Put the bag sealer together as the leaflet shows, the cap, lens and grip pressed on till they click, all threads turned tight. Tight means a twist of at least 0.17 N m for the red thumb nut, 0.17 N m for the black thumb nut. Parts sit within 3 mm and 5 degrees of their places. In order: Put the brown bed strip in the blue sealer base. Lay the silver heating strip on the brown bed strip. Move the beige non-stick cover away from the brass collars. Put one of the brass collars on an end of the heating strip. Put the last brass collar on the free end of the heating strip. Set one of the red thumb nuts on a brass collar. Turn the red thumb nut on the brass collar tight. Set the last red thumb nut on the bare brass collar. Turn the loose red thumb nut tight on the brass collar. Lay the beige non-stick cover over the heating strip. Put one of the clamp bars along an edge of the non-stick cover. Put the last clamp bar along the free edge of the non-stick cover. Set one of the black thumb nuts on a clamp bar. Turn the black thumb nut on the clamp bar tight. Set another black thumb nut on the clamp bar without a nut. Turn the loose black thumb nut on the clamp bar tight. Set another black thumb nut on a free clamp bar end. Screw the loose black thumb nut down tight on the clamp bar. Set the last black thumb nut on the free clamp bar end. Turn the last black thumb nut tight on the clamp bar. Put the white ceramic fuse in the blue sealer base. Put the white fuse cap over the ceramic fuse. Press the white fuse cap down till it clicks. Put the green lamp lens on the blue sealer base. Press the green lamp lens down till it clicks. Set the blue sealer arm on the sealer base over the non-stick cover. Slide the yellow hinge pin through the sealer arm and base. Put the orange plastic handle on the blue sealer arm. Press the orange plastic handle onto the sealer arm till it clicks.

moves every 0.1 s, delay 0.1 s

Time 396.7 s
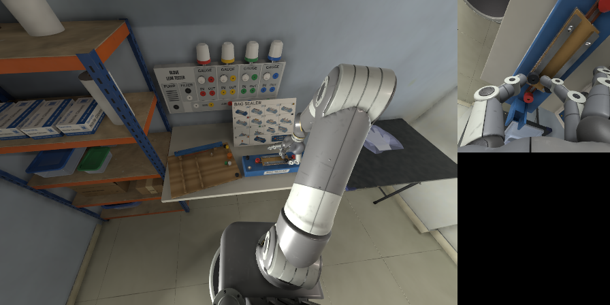C552 R584682382500600500433499574026t500474675i530617663m500524677r470612667e560541318

R501504501500480500500t500498500i500505496r500512490
R501504501500489500500i500504496
R500502501500495500500
R500500500r500505496
Ri500505496r500505496
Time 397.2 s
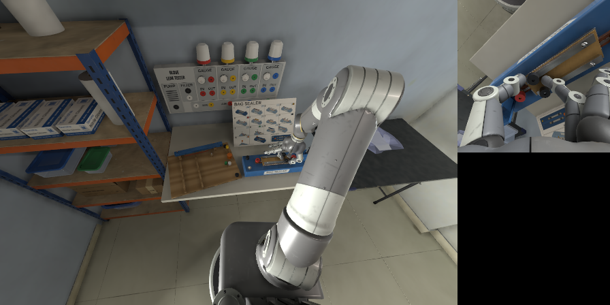C552 R584683383500600500416499554030t500472675i530621660m500526678r470621660e563542318

Rt500504500i500504497m500496500
Rr500502498
hold
Rt500504500m500496500
Rt500504500m500496500
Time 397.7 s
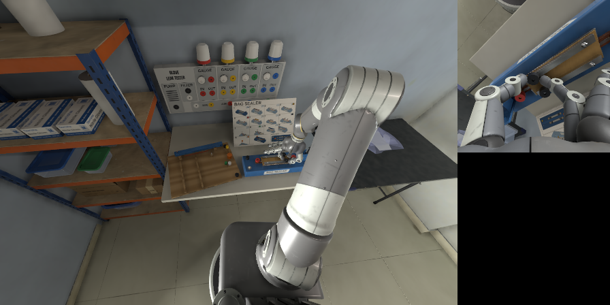C552 R584683383499600500416499554021t500476676i530623658m500521678r470622659e563542318

Rt500499500m500500501
Rt500509497i500499500m500486495r500500499
Rt500521491i500496503m500468484r500497502
Rt500531485i500493506m500456473r500494505
Rt500529486i500494505m500459475r500494505
Ri500495504m500458476r500495504
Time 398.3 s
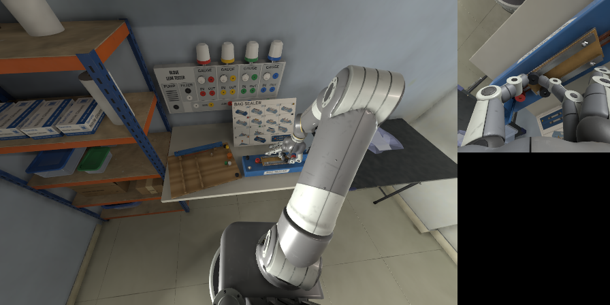C552 R584683383499600501416499555017t500478675i530615666m500518677r470614666e563542318

Rt500527488i500495503m500459477r500496503
Ri500495503m500460477r500496503
R499499500499500499500t500526488i500497502m500461478
Ri500494504r500498501
hold
Rt500525489i500497502m500462479
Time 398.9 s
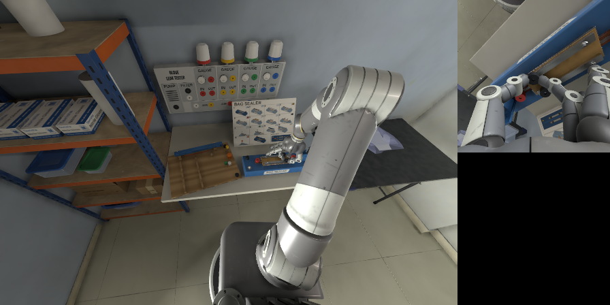C552 R584683383500600501417499555016t500478675i530606671m500518677r470608670e563542318

R499499499500500500500r500497502
Rr500495503
hold
hold
R499499500499509500500m500463480r500498501
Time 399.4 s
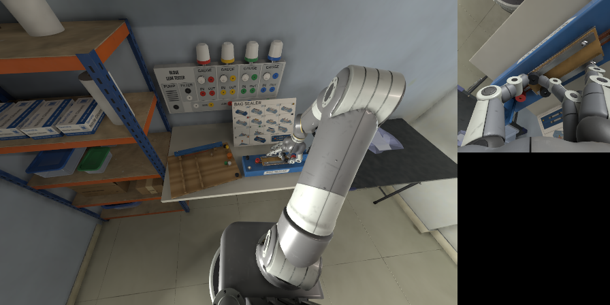C552 R584683383499600501417499556016t500478675i530605672m500518677r470603673e563542318

R499499500499519500500
R499499500499522500500t500524489r500498501
R499499500500521500500
R499499500500513500500
hold
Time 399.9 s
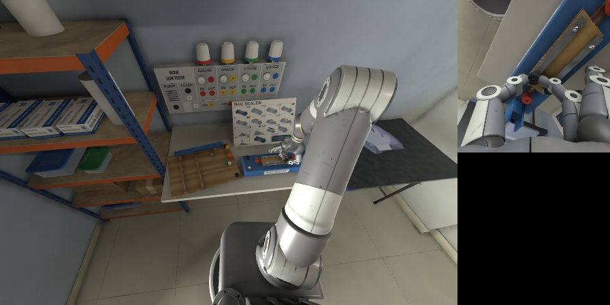C552 R584683383499600501439499579016t500478675i530605672m500518677r470601674e560542319

Rt500524490m500464481r500498501
hold
Rt500518493m500472487r500499500
Rt500506498m500490497r500501500
Rt500499500m500501500r500502499
Rt500498500m500502500
Rt500497500m500503500
Rt500497500m500504500
Rt500495500i500510493m500506500r500511493
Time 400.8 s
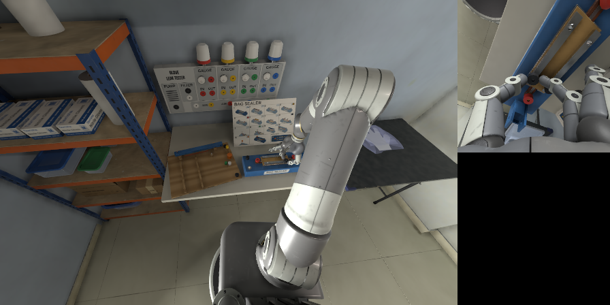C552 R584683383499600500440499580024t500474675i530605672m500522678r470601674e560542319

Ri500514489r500515491
Rt500498500i500514489r500518487
Ri500511491r500513490
Ri500508494r500509493
Rr500505496
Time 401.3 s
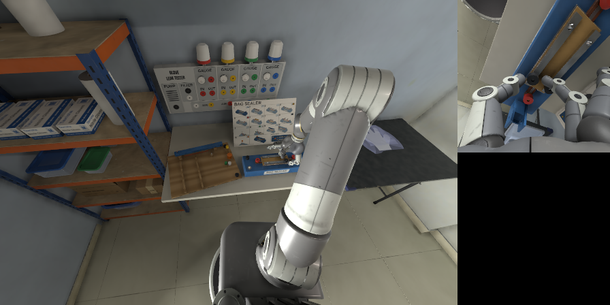C552 R584683383499600500440499580032t500471676i530622659m500526678r470622659e560542319

hold
Rr500501499
hold
hold
R500500500500481499500t500504500m500496500
R500500500500464499500i500500499
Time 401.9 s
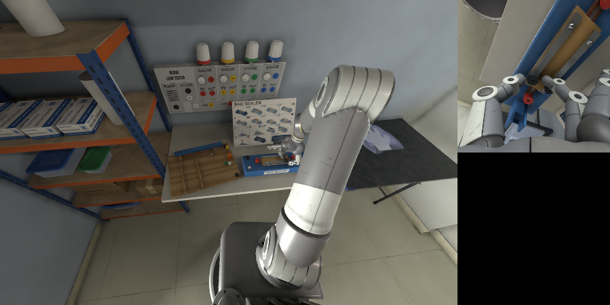C552 R584683383500600500431500572031t500472676i530624657m500526678r470623659e561542319

R500500500500474500500t500504500m500496500
Rt500504500i500501499m500496500
R500500500t500504500m500496500
Rt500499500m500499500
Rt500510497i500497503m500486495r500501499
Rt500523490i500493506m500466483r500497502
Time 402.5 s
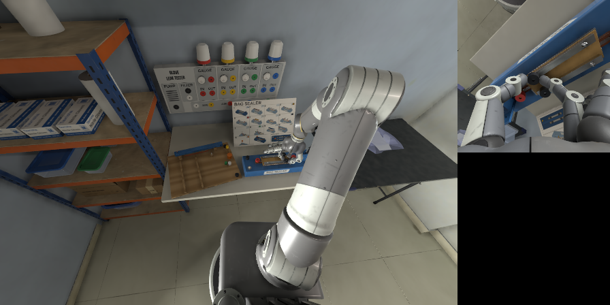C552 R584683383500600500416500555022t500475676i530625657m500521678r470623659e563542318

Rt500531485i500493506m500456474r500494505
Rt500525488i500492506m500463480r500492507
Rt500527487i500492506m500461477r500494505
Rt500529486i500492506m500458475r500495504
Ri500492505m500456473r500496503
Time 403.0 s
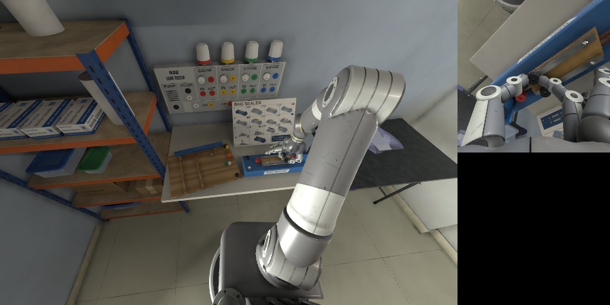C552 R584683383500600501417499555017t500478675i530614666m500519677r470612667e563542318

Ri500492505m500457474r500497502
R499499499499501500500i500492505r500498501
R499499499499510500500i500492505m500458475
R499499500500518500500i500493504r500498501
R499499500500521500500t500528486r500496502
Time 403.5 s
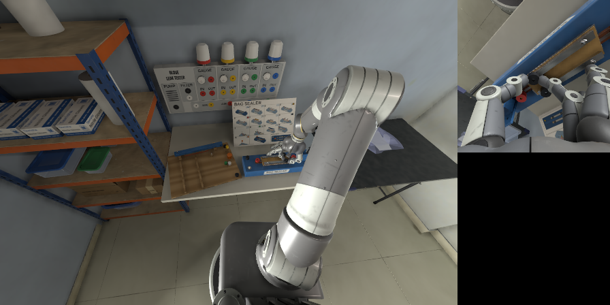C552 R584683383499600500423499564017t500478675i530602673m500518677r470608670e562542319

R499499500500521500500m500459476r500495503
R499499500500513499500i500498501m500460476r500495503
R499499500
R499499500499501500500
hold
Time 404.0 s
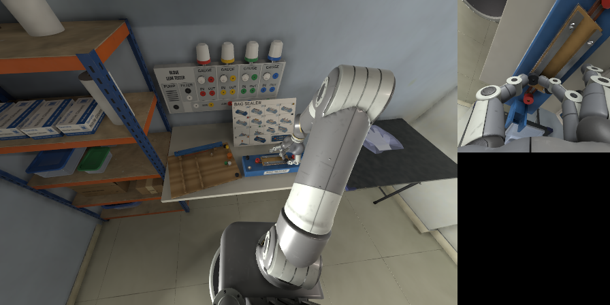C552 R584683383500600501440499580016t500478674i530598675m500518677r470602674e560542319

R500499500500500500500
Rt500528486i500499500m500459475r500499500
Rt500522490m500467483
Rt500508498m500488496r500501500
Rt500499500i500501500m500501500r500501500
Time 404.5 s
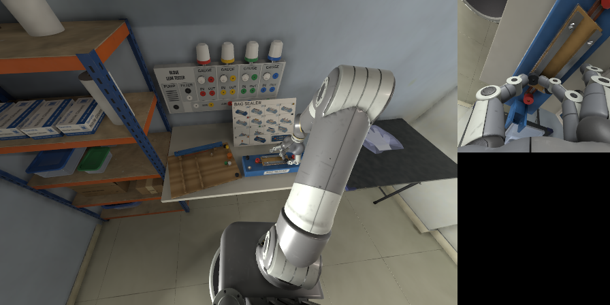C552 R584683383500600500440499580017t500478675i530597675m500518677r470601674e560542319

Rt500498500m500502500
Rt500497500m500503500
Rt500497500m500503500
hold
Ri500505497m500503500r500505497
Rt500499500i500514491m500503500r500511493
Rt500498500i500516490m500503500r500516489
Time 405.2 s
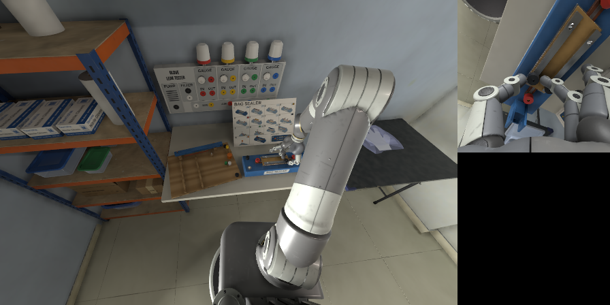C552 R584683383500600500440500580027t500473675i530603673m500524677r470605672e560542319

Ri500516489m500503501r500515489
Ri500514490r500511492
Rt500499501i500510492r500508493
hold
Rm500501500r500504497
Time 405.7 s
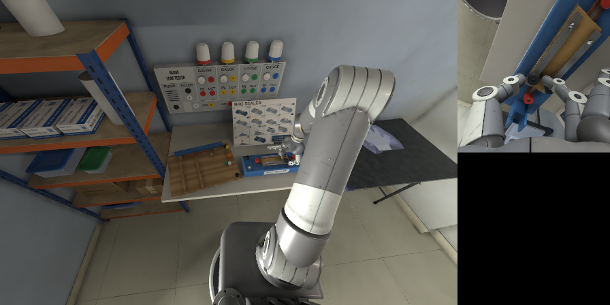C552 R584683383500600500440500580032t500471676i530622660m500526678r470620661e560542319

Ri500504497r500503497
Rr500504496
R500500500500497500500t500505500m500497500
R500500500500480500500t500506500m500496500
R500500500500466500500t500506500m500495500
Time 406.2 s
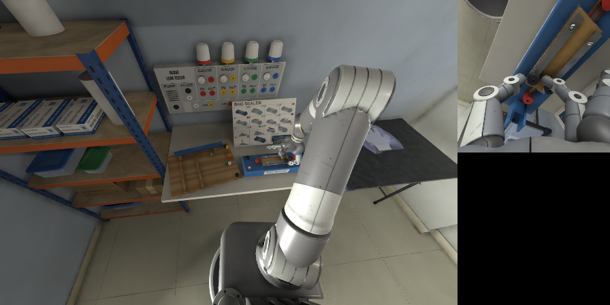C552 R584683383500600500430500571027t500474676i530625657m500524678r470624657e561542319

R500500500500476500500t500506500m500495500
R500500500500492500500t500500499m500496500
R499500501t500506497i500498501m500491497r500499501
Rt500518492i500493506m500474488r500494505
Rt500529487i500493506m500461479r500493506
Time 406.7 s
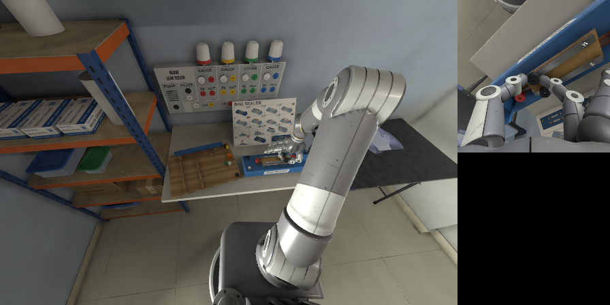C552 R584683383500600500416500554020t500477675i530623658m500520677r470623658e563542318

Rt500532485i500492506m500458476r500492506
Rt500532484i500492506m500457474r500492506
Rt500531485i500492506m500457475r500492506
Rt500530486i500492505m500458476r500492505e495499501
Rt500529486i500492505m500459477r500492505
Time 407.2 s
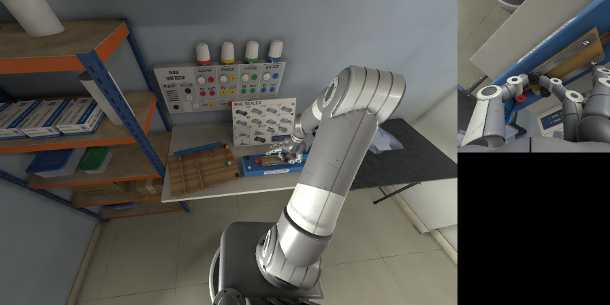C552 R584683383500600501416499555017t500478675i530610668m500519677r470611668e562542318

Ri500492505m500460478r500492505
Rt500528487i500492505r500492505
R499499499500502500500i500492504m500461478r500492504
R499499499500510500500i500493504m500461479r500492504
R498499500500518500500t500527487i500494503r500494503
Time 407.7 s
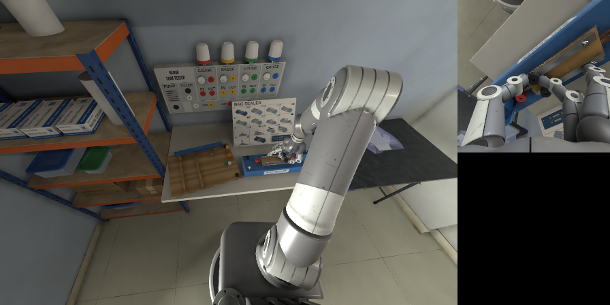C552 R585683383500600501420499560017t500479675i530599674m500519677r470598674e562542319

R498499500499522500500
R498499500499522500500
R498499500500514500500t500527488m500463480
hold
Rt500526488m500465481
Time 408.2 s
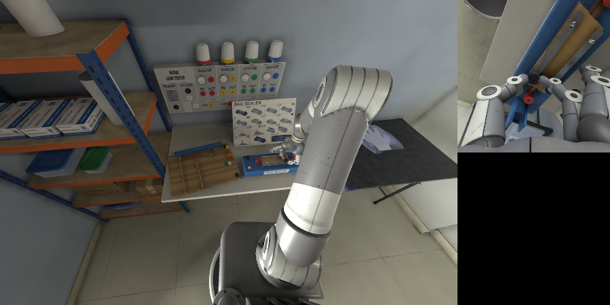C552 R585683383500600501440499580017t500478675i530595676m500518677r470595676e559542320

Rt500525489
Rt500519492m500473487
Rt500507498m500490497
Rt500499500m500501500
Rt500498500m500502500
Rt500498500m500503500
Rt500497500m500504500
Rt500496499i500514492m500505500r500514492
Rt500495500i500519489m500505501r500517491
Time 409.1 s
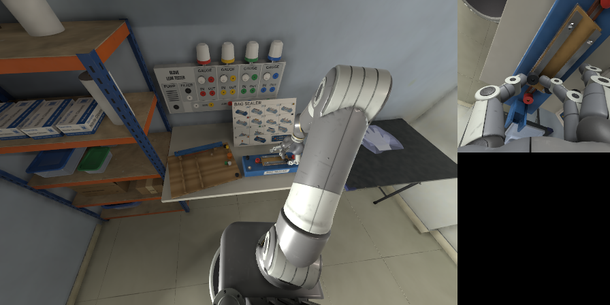C552 R584683383500600500440500580025t500474676i530595676m500522677r470595676e559542320

Rt500497500i500523485r500520488
Rt500499500i500517488r500516489
Ri500511492m500502500r500512490
R500500500i500506495m500502500r500508493
hold
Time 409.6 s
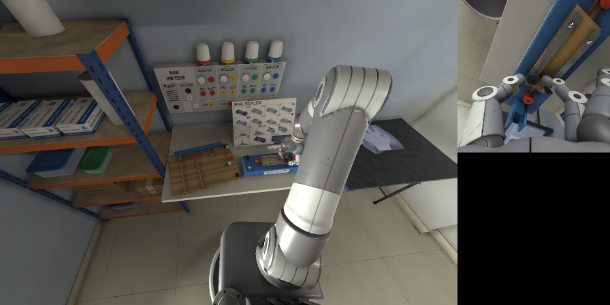C552 R584683383500600500441499580031t500471676i530623659m500526678r470621660e559542320

Rm500503501
Ri500501499
hold
R500500500
R500500500500499500500m500501500
R500500500500494500500t500504499i500499501m500494498r500499501
R500501499500488500500t500510497i500494505m500483495r500494505
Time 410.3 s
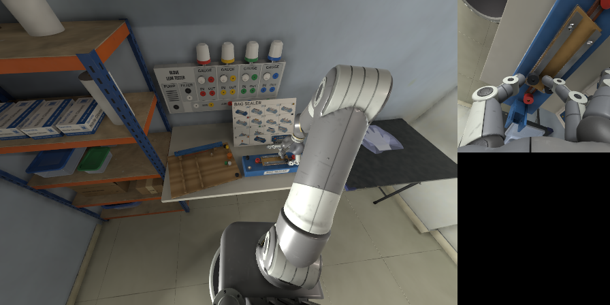C552 R584683383500600501439499579033t500471676i530624657m500527678r470624657e559542319

R499501499500483500500t500521492i500493506m500468486r500493506
R500500499500481500500t500532486i500492506m500456475r500492506
R500499499500487500500t500533483i500492506m500453470r500492506
Rt500534483i500492506m500452469r500492506
Ri500492505r500492505
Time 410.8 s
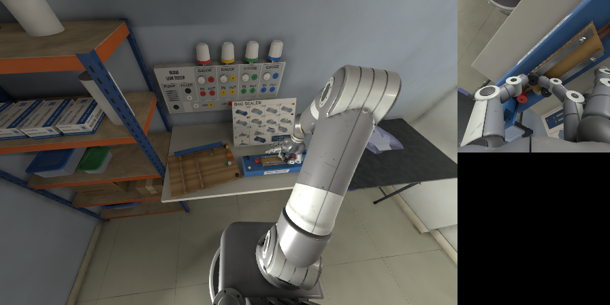C552 R584683382500600501420499561017t500478674i530614665m500518676r470614665e562542318

Ri500492505r500492505
R499499499499500500500i500492505r500492505
R499499500499501500500i500492505r500492505
R499500500499508500500i500492505r500492504
R499499500499514499500
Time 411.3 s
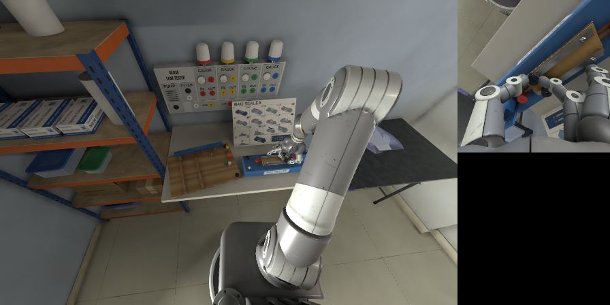C552 R584684382499600501423499564017t500478674i530602673m500518676r470602673e561542319

R499499500500517499500i500496502r500496502
R499499499500517500500i500499500r500496501
R500499499500511500500
Ri500499500r500498501
Ri500497501
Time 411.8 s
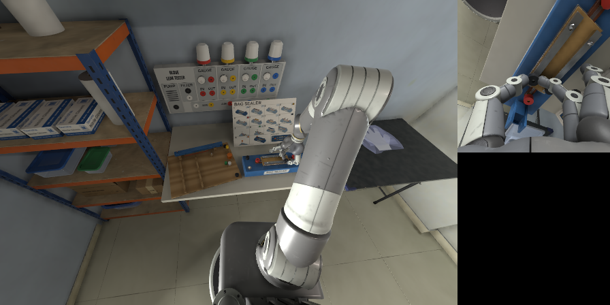C552 R584684382500600501441499581016t500478674i530598675m500518675r470594676e559542319

hold
Rt500525489m500462479
Rt500509497i500501500m500486495
Rt500499500m500501500
Rt500498500m500502500
R500500500t500498500m500502500
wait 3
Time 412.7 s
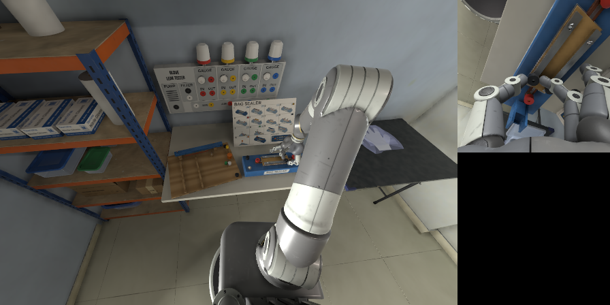C552 R584683382500600501441500581022t500475674i530596676m500521676r470594676e559542319

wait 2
Rt500501502i500528481m500499502r500530480
hold
Rt500502501m500498501
Rt500504500m500497500
Rt500513495i500500501m500480492r500500501
Rt500525489i500494505m500462480r500496504
